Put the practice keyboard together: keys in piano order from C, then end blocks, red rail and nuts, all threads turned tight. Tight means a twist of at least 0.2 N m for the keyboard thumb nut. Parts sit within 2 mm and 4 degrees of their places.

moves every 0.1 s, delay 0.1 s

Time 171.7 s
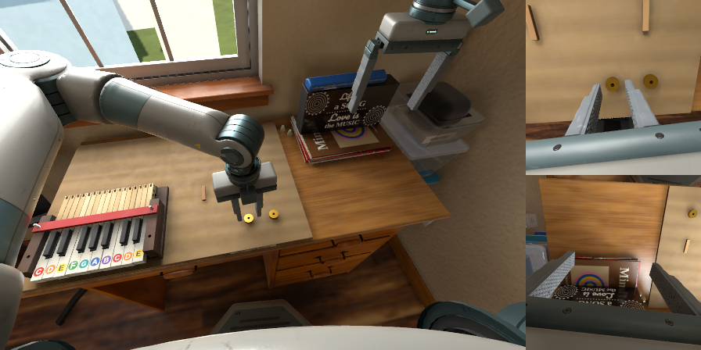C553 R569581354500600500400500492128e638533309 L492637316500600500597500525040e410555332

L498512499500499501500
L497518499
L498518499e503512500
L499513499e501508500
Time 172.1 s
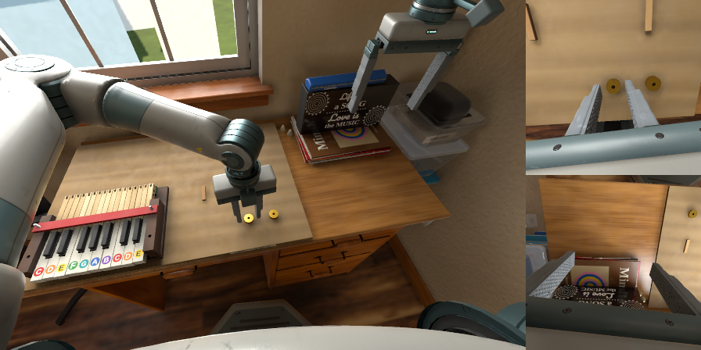C553 R569581354500600500400500492128e638533309 L492641316500600500597500526040e410558332

Le499504500
hold
L500500499500500500475
hold
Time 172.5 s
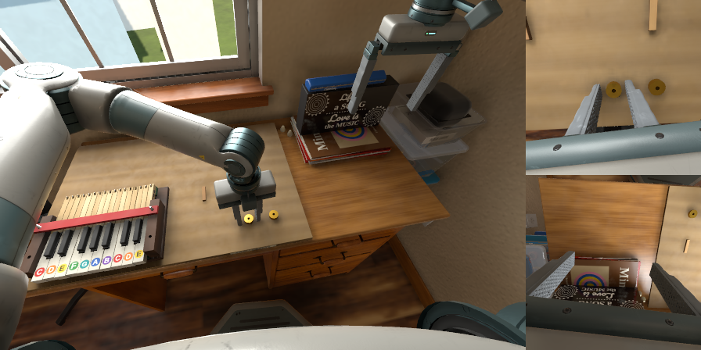C553 R569581354500600500400500492128e638533309 L492645316499600500597501526040e410560332

hold
hold
L499498499
L499489499
L499476499
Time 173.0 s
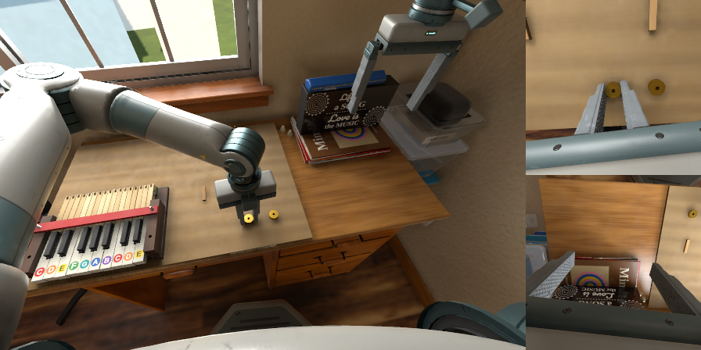C553 R569581354500600500400500492128e638533309 L492645316499600500597501526025e411560332

L499457499
L498443499e493458498
L490441498500497500500
L480449497500494500500
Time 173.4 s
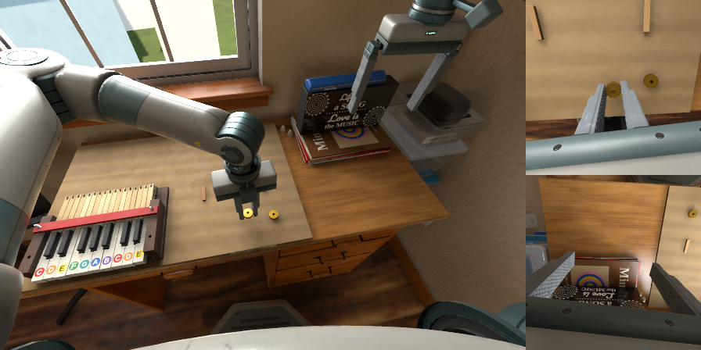C553 R569581354500600500400500492128e638533309 L491634316499600500597501526025e410553332

L463467494500487500500
L448482494500481500500
L438493493500476500500
L433498492500475500500e433500463
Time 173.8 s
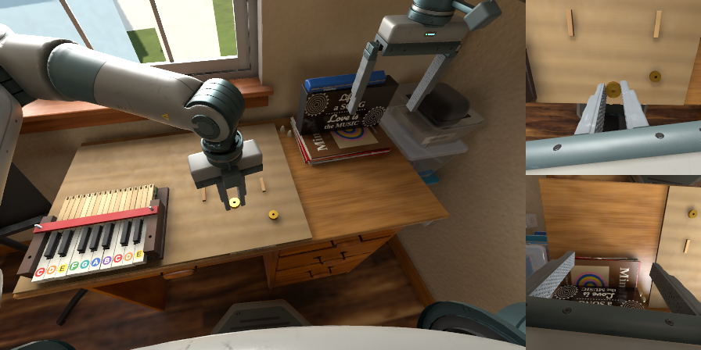C553 R569582354500600500400500492128e638533309 L482621316500600500593500537025e399543327

L432499491500475500500e433501457
L432499491500475501500e432501452
L432499492500474501500e435503447
L432500492500474501500e437505442
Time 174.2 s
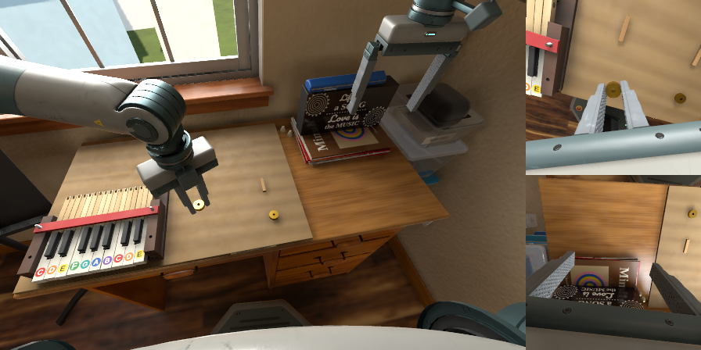C553 R569582354500600500400500492128e639533309 L461620313500600500579500562025e377543314

L432500492500474500500e441504436
L432500492500474500500
L432499492500474500500
L432499492500475501500
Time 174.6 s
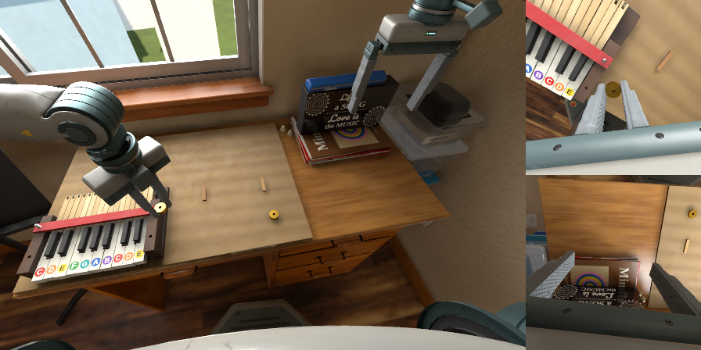C553 R569581354500600500400500492128e639533309 L439620311500600500557500582025e356544293

L432499492500475501500
L432499492500475501500
L432499492500474501500
L432499492500474501500
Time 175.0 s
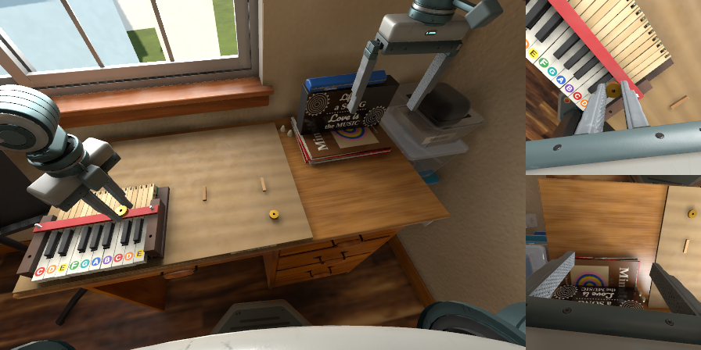C553 R569581354500600500400500492128e639533309 L417620309500600500532500595025e342548269

L433499492500474501500
L433499492500474501500
L433499492500475501500
L433499492500475501500
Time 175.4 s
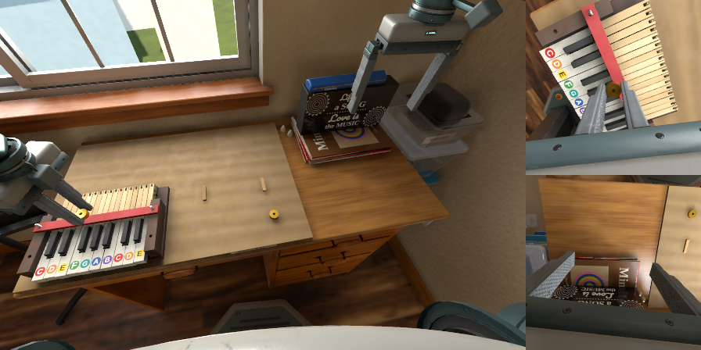C553 R569581354500600500400500492128e639533310 L395620307500600500503500600025e336552246

L438499492500476501500
L445500493500477501500
L459506495500483501500
L473511496
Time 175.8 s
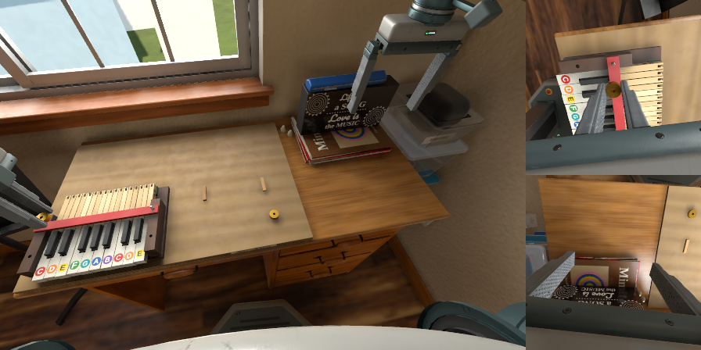C553 R569581354500600500400500492128e639533310 L374620305500600500476500597025e334555230

L486511498
hold
L499501499
hold
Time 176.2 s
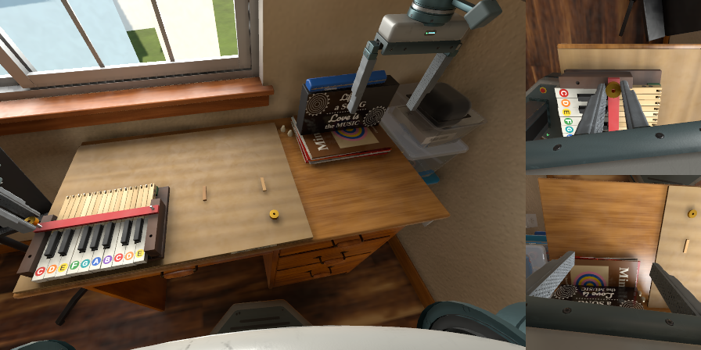C553 R569581354500600500400500492128e639533310 L367624304500600500467500595025e334556226

hold
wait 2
L502498499
L503498499
hold
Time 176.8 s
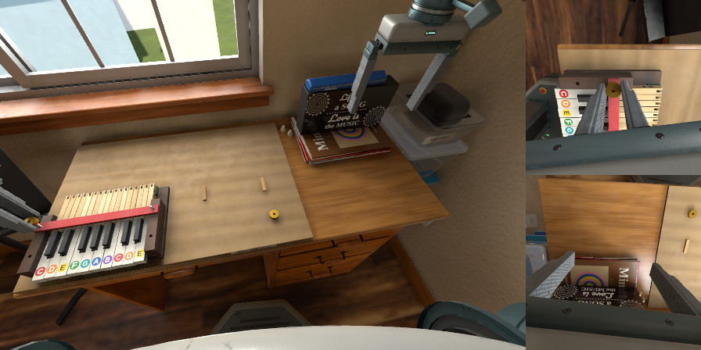C553 R569581354500600500400500492128e639533310 L367624304500600500467500595025e334556226

hold
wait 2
L500500500
L500502500
L500504500
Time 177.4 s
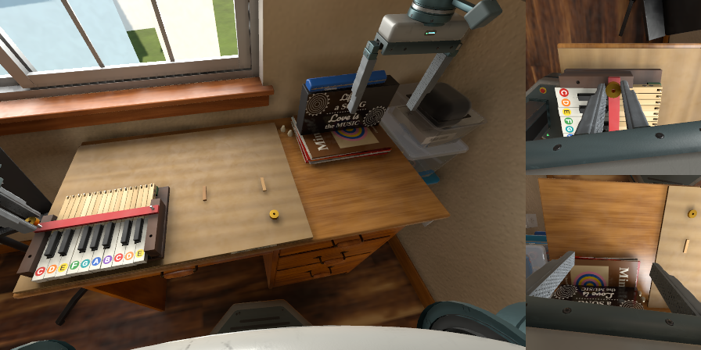C553 R569581354500600500400500492128e639533310 L368624304500600500468500595025e334556226

L500505500
L500506500
L500505500
L501505499
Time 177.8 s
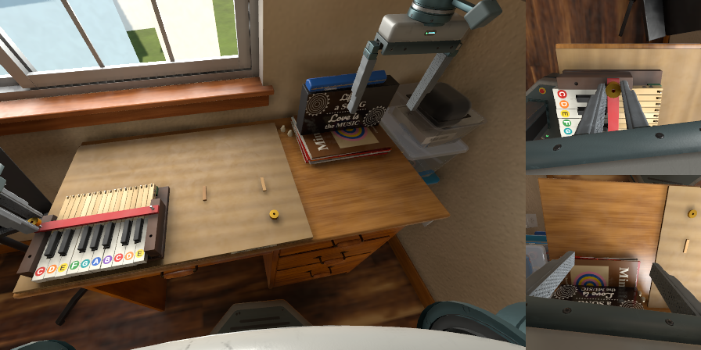C553 R569581354500600500400500492128e639533310 L367625305500600500468500595025e334556227

L501504499
L501503499
hold
hold
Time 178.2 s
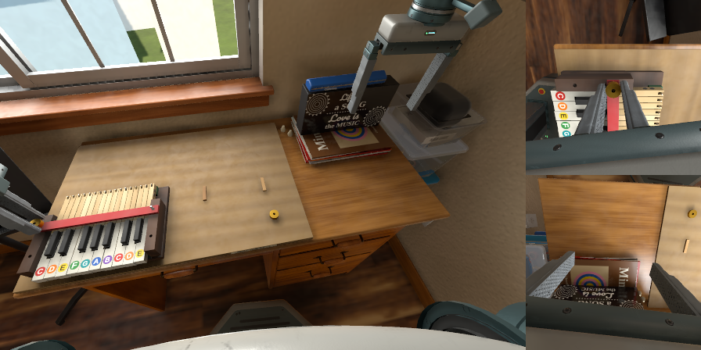C553 R569581354500600500400500492128e639533310 L367627305500600500468500595025e334556227

L501501499500523500500
L501501499500546500500
L501501499500565500500
L501501499500573500500
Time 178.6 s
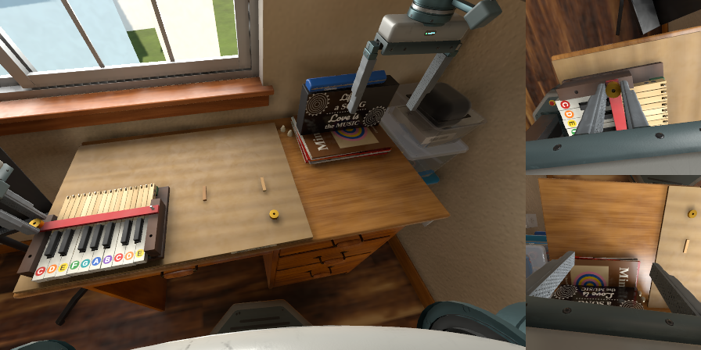C553 R569581354500600500400500492128e639533310 L367627305499600500495500600025e334556227

L501501499500575500500
L501501499500576500500
L501501499500576500500
L501501499500576500500
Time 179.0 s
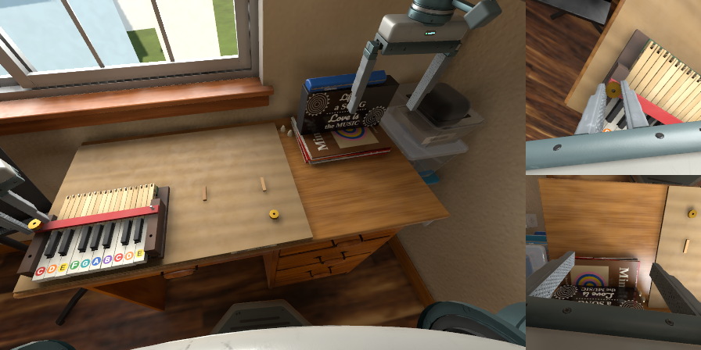C553 R569581354500600500400500492128e639533310 L367627305499600500562500578025e334556227

L501501499500576500500
L501501499500576500500
L501501499500576500500
L501501499500576500500
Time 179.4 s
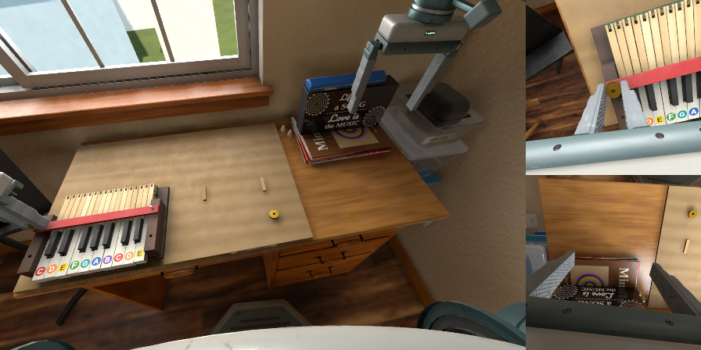C553 R569581354500600500400500492128e639533310 L367627305500600501600500495025e334556226

L501501499500576500500
L501501499500576500500
L501501499500576500500
L501501499500576500500
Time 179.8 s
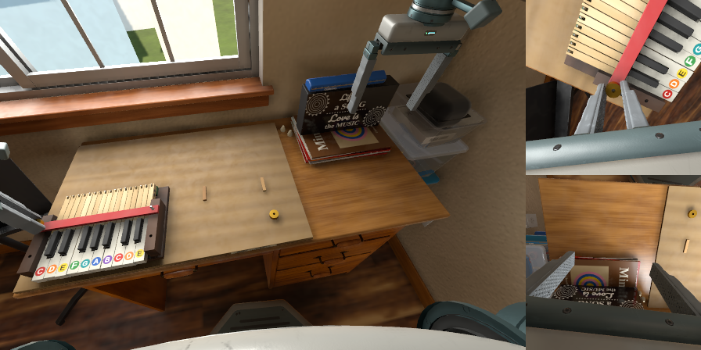C553 R569581354500600500400500492128e639533310 L367627305500600500562500422025e334556226

L501501499500576500500
L501501499500575500500
L501501499500575500500
L501501499500576500500
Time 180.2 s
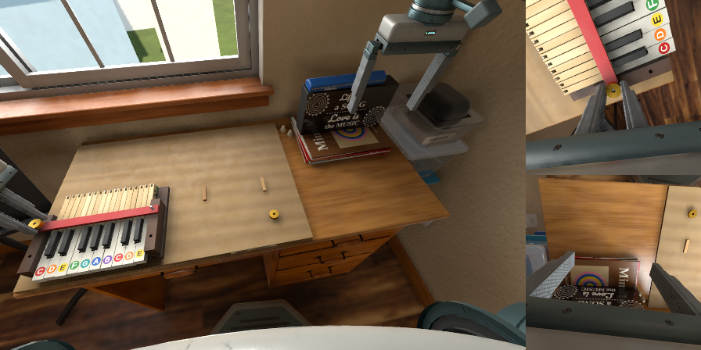C553 R569581354500600500400500492128e639533310 L367627305501600500484500401025e334556226

L501501499500576500500
L501501499500576500500
L501501499500576500500
L501501499500576500500
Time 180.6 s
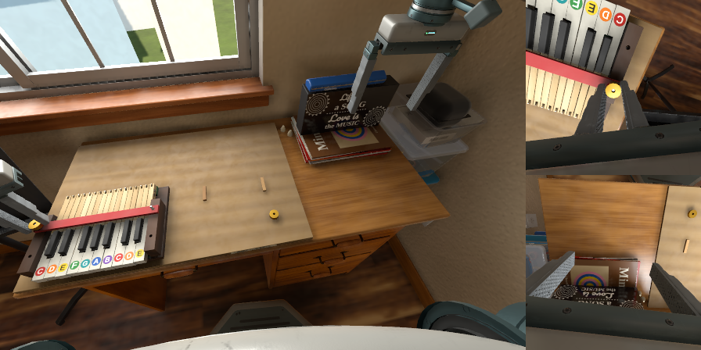C553 R569581354500600500400500492128e639533310 L367627305500600500416500447025e334555227

L501501499500573500500
L501501499501538500500
L501501499500492500510
L501501499500453500507
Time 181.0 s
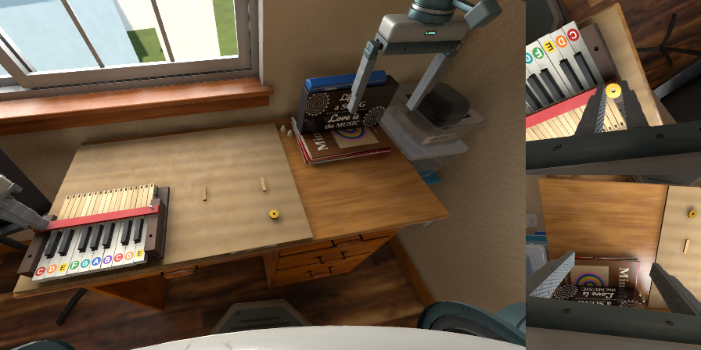C553 R569581354500600500400500492128e639533310 L367627305500600500400500509025e334555227

L501501499500434500500
L500499499500427500500
L500498499501425500500
L501498499501424500500
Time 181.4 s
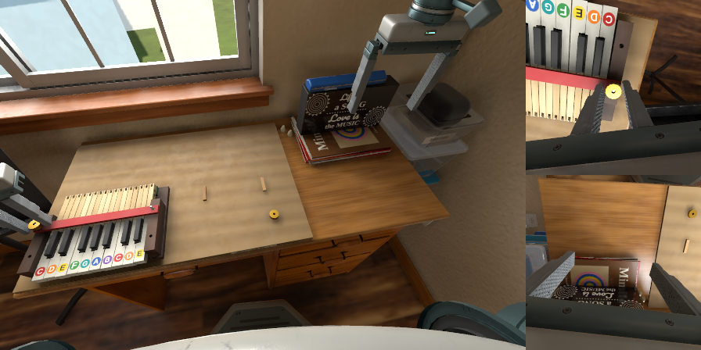C553 R569581354500600500400500492128e639533310 L367628305500600500418500442032e334555227

L501499499500424500500
L501499500500424500500
L501499500500424500500
L501500499500424500500e499501502
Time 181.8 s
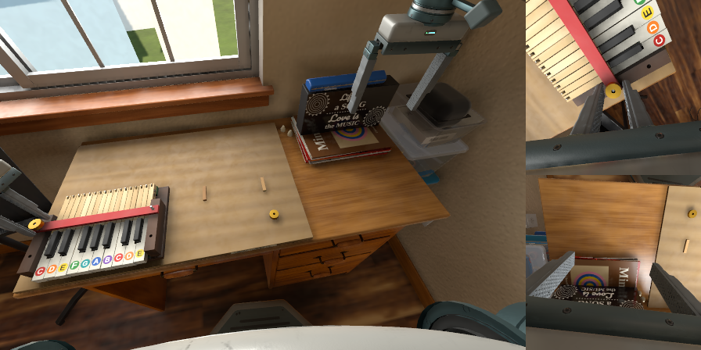C553 R569581354500600500400500492128e639533310 L367628305500600500490500401032e334555226

L501499499500425500500
L500499499501425500500
L500499499501424500500
L500499499500424500500
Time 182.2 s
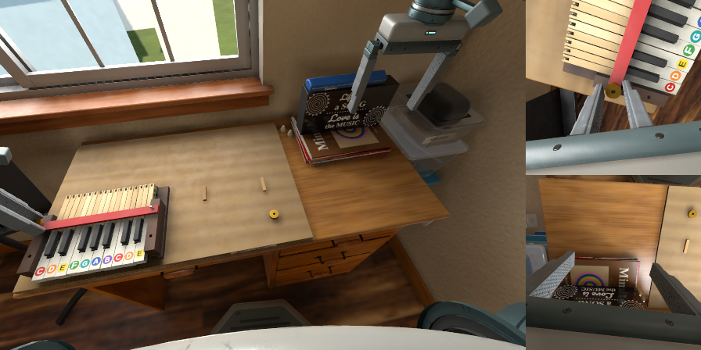C553 R569581354500600500400500492128e639533310 L367628305500600500568500426032e334555226

L501499499500424500500
L501499500500424500500
L501499499500424500500e499501502
L501499499500424500500
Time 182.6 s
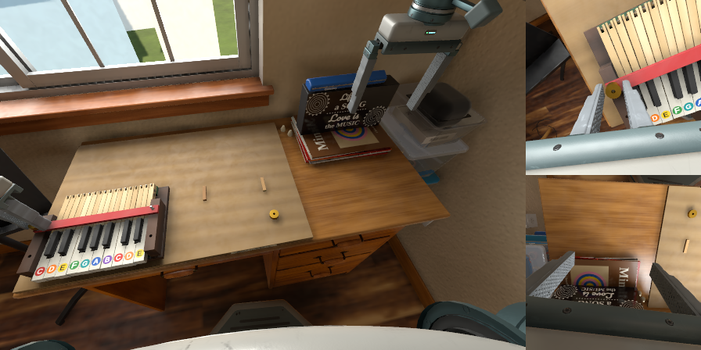C553 R569581354500600500400500492128e639533310 L367628305500600500600500503032e334555226

L500499499500425500500
L500499499501425500500
L500499499501425500500
L501499499500424500500
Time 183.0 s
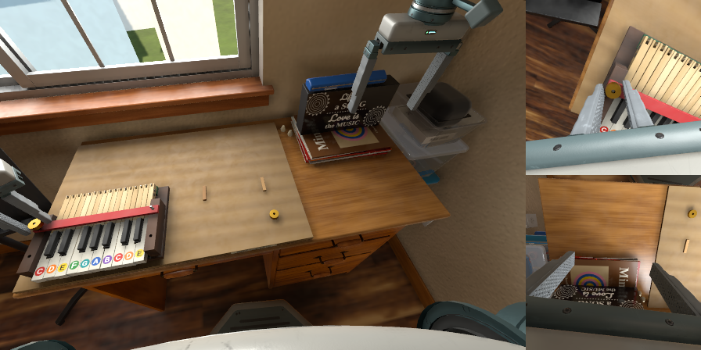C553 R569581354500600500400500492128e639533310 L367628305500600500564500576032e334555226

L501499499500424500500
L501499499500424500500
L501499499500424500500
L501499499500424500500
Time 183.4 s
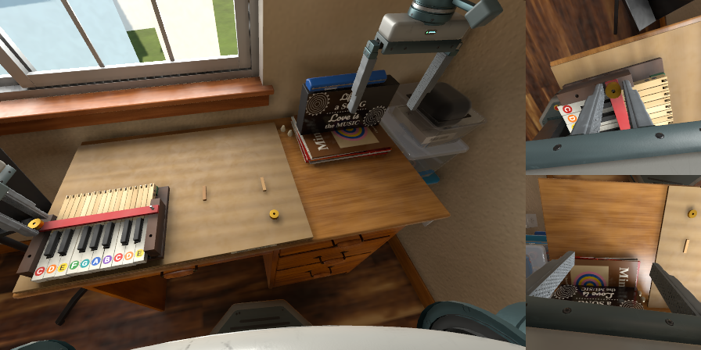C553 R569581354500600500400500492128e639533310 L367628305500600500485500599032e334555226

L501499499500450500484
L500499500500495500500
L500499499500537500500
L500499499500563500500
